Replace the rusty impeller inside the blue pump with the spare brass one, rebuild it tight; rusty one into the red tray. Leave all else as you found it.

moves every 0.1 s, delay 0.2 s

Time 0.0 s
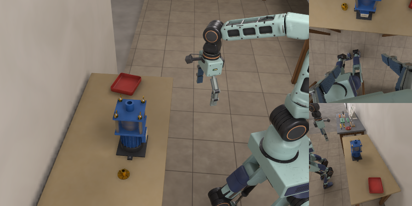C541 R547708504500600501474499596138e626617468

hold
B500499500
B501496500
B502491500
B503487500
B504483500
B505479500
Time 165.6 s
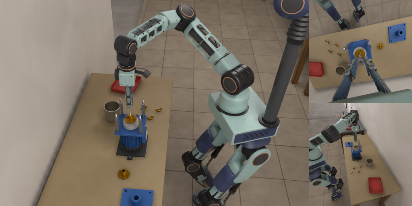C541 R469724511499600499496499400027e526661578

R526498449500532500500
R526510448500535500500
R524523452500536500500e496484469
R522533457499536501500e494490471
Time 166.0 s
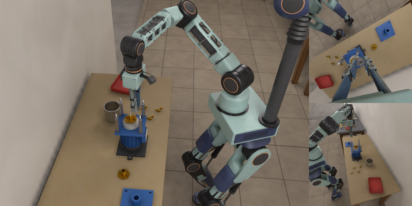C541 R478717493500600500462500407027e526651566

R518542464499536501500e493494472
R515548470499535501500e491498473
R512555476499537500500
R509557483499536500500
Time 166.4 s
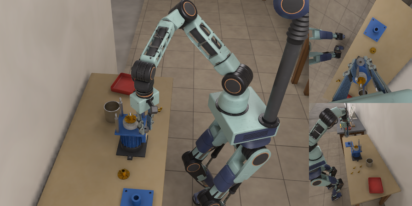C541 R487731474500600501420501440027e524645552

R506559489499536501500
R504559493499536501500e485512478
R502559496499535501500e483516480
R500557499499531501500e483518479
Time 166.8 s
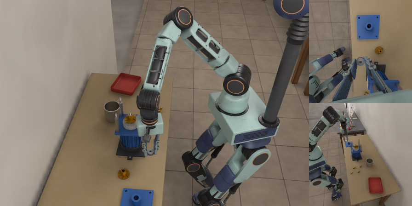C541 R492759465500600501400500498027e516649537

R501551501499523501500e485518482
R500542501500515501500e487518485
R500532501500508500500e489516488
R500525500e492512490
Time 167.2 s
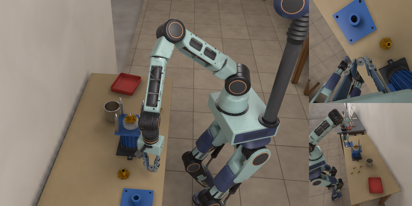C541 R492782464500600500407500538027e509657529

R500517500e494509496
R500511500500500501500
hold
hold
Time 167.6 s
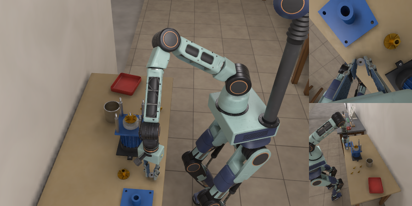C541 R492792464501600500409500542027e507661526

hold
R500500500500500500516
hold
hold
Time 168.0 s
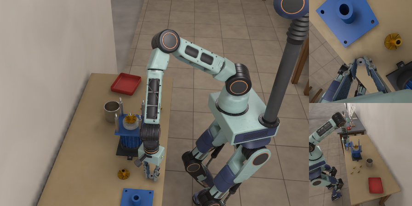C541 R492793464500600500409500542027e507661526

hold
hold
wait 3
R500494500
R500485500500500500495
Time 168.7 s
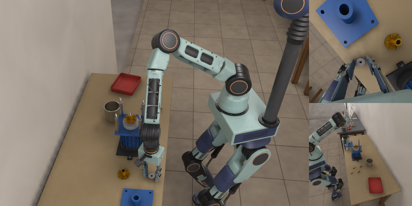C541 R492793464500600500409500542043e507661526

R500472501500501500500
R500460501500504500500
R499447502500510500500e522471516
R498441503500516499500e526470516
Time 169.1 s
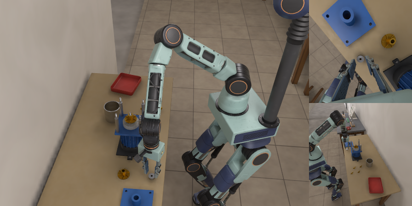C541 R492784464500600500410500543038e509657528

R496437506500521499500e531468514
R496437507500523500500e534469512
R495439511500523500500e534472511
R492439514500523499500
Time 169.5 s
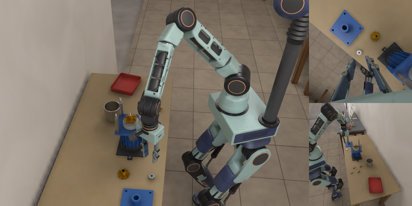C541 R491758467500600500424500565038e521643534

R490441519500523499500
R487443524501523499500
R484448531501523500500e528485507
R480456537500523500500
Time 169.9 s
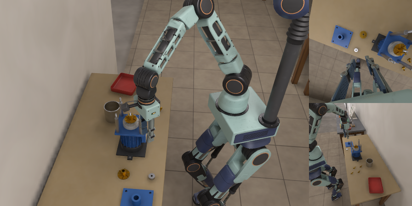C541 R487728475500600500454500589038e541629539

R476469546500523500500
R474482551500523499500
R473499553500521499500
R474515551501519500500e491508516
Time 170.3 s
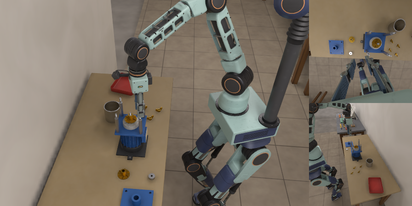C541 R479715491500600499482501598038e548625541

R479529540501514501500
R487536526501508501500
R494541513
R498541503
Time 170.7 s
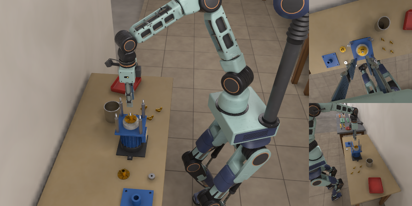C541 R468725512500600500508500600038e544629549

R500537500500500500500e485511506
R500531500e487510506
R500521500e492506503
R501513499500500501471e495503501
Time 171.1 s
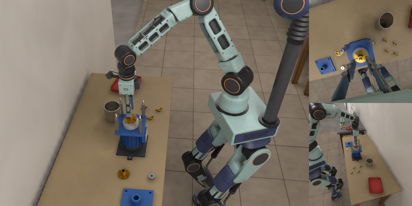C541 R468741513501600500509500600038e538634551

R501506500
hold
hold
hold
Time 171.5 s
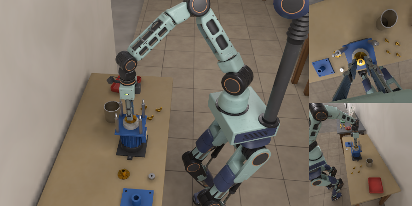C541 R468745513500600500509500600022e537635552

hold
hold
hold
R499493499
R499485500
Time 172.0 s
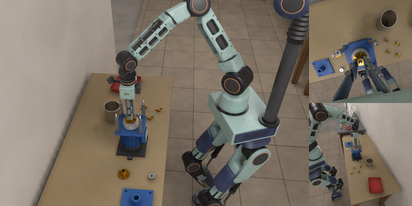C541 R468745513500600500509500600021e537635552

R500473500
R500463499
R500455500
R500456503e514492496
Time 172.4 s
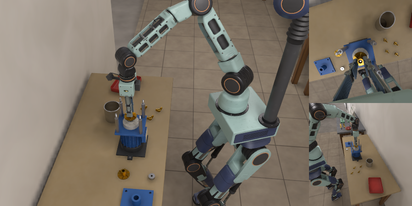C541 R468739513500600500509500600021e539633551

R497463512e511495502
R495472525
R493484542
R491496555
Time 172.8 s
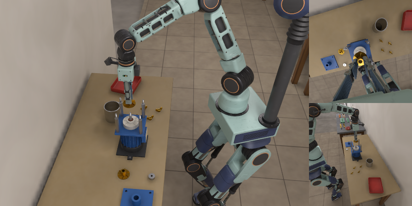C541 R467720515499600500508500600021e546628549

R489508559e498510523
R489516558e495513525
R490524556e493515525
R491530554501500500500e491516525
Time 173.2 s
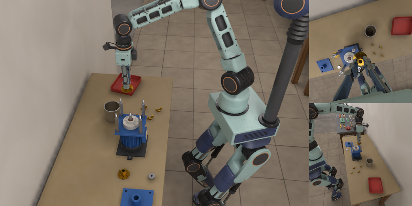C541 R464717536500600499509501600021e548630556

R491536550e489519525
R492540544
R493546540
R494550536
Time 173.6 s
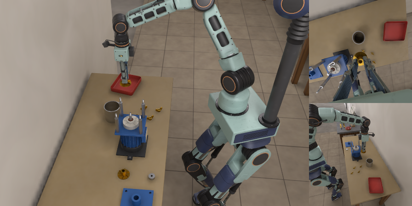C541 R459730560500600499509501600021e544638568

R495554531
R495556525e485530520
R496557518
R497558514
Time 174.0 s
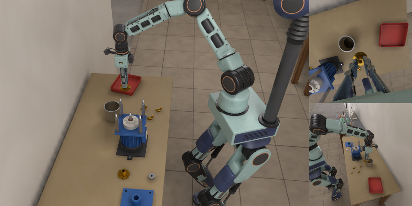C541 R456755578501600500509500600021e536652579

R498553509
R499544503
R500534501e491519506
R500526500
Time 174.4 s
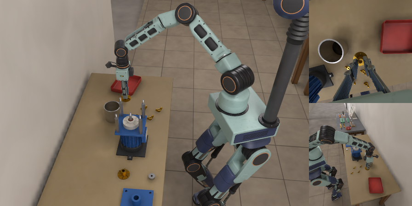C541 R455777583500600500509500600021e531662583

R499517500
R500510499
R500505499
hold
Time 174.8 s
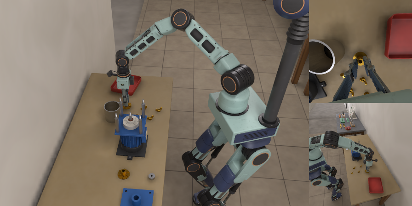C541 R455790584500600500509500600021e527669585

hold
R500500500500500500517
hold
hold
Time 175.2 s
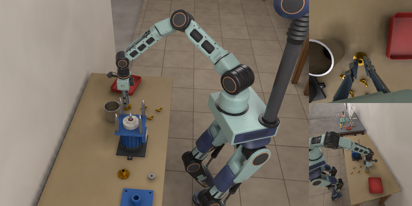C541 R455790583500600500509500600021e527669585

hold
hold
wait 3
R500494500
R500486500500500500540
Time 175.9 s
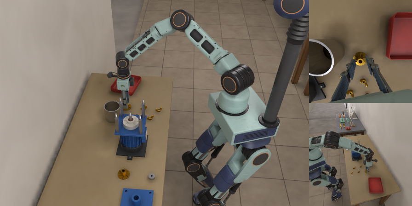C541 R455791583500600500509500600038e527669585

R500473500500500500540
R500461500500500500540
R500450500500500500540e515476496
R500442499500500499534e517475494
